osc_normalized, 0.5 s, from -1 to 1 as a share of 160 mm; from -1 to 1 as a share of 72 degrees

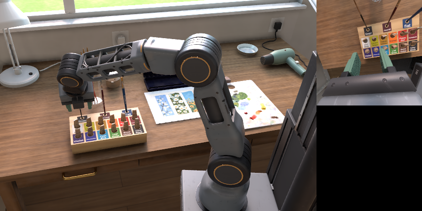R 514 -182 181, 11 -42 -90, -96 -27 1, 50. Base. Camera 256 614 794, 1 -79 -61, -100 -3 3

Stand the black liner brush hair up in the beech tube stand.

[-0.007, 0.036, 0.056, 0.038, 0.008, 0.001, -0.07, 0.000, 0.000, 0.000]
